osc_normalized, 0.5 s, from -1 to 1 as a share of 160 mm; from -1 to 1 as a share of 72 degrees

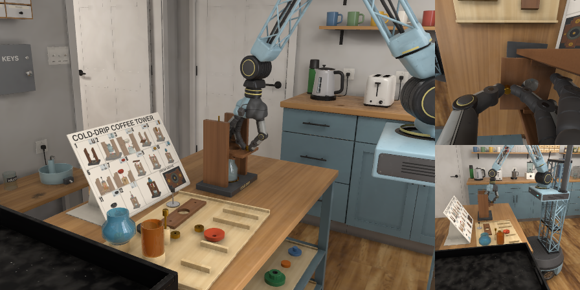R 616 8 973, 7 0 -100, 100 -6 7, 8, tips 0 -17 175, 30 94 176, 0 15 178, -30 99 175. Camera 105 1268 1358, 43 -86 -28, -89 -45 1

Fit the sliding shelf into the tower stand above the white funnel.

[0.079, -0.003, -0.003, 0.000, 0.000, 0.000, 1.00, 0.000, 0.000, 0.000, 0.000, 0.000, 0.000, 0.000, 0.000, 0.000, 0.000, 0.000, 0.000]
